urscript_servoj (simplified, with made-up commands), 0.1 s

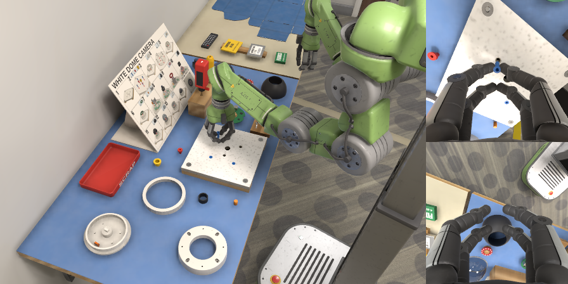R joints 31 -12 44 85 109 161 -52, 404 -387 130, 0 1 -100, -64 77 1, 17, tips 18 -17 147, 18 17 146, -18 16 146, -18 -16 146. L joints -13 -19 74 40 39 -117 100, 482 102 77, 0 0 -100, -67 -74 0, 4, tips 18 10 146, 18 -10 147, -18 -7 146, -18 7 146. Torso joints 826. Base. Camera -27 900 1042, 38 -57 -72, -82 -57 2
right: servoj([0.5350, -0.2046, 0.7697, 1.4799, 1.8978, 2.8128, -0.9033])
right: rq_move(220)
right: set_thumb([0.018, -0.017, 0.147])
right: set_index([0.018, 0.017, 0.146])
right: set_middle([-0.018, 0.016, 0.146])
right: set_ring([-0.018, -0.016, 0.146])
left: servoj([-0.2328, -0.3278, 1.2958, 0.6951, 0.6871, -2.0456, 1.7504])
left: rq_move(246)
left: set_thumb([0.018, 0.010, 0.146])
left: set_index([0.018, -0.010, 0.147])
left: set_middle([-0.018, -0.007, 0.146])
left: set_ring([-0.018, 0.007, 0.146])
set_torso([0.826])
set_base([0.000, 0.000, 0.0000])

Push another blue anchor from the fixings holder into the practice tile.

right: rq_move(219)
left: servoj([-0.2386, -0.3229, 1.2895, 0.6894, 0.6792, -2.0445, 1.7551])
left: rq_move(255)
left: set_thumb([0.018, 0.008, 0.145])
left: set_index([0.018, -0.006, 0.145])
left: set_middle([-0.018, -0.006, 0.145])
left: set_ring([-0.018, 0.006, 0.145])
set_base([0.000, 0.000, 0.0002])
